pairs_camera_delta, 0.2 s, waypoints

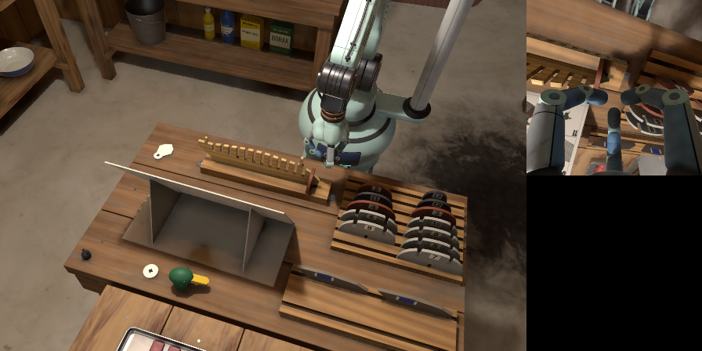R 168 -43 1191, -1 68 73, 86 38 -35, 19, tips 0 -18 133, 15 9 133, -15 9 132. Base. Camera 1882, 2 -63 -77

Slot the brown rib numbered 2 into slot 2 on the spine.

position x=+28 y=+2 z=-10 rotation rx=+0.4 ry=+11.9 rz=+10.0 grip=+1 thumb thumb_x=+0 thumb_y=+0 thumb_z=-1 index index_x=+0 index_y=+0 index_z=+0 middle middle_x=+1 middle_y=+0 middle_z=+0 | base forward=+0 left=+0 turn_left=+0.0
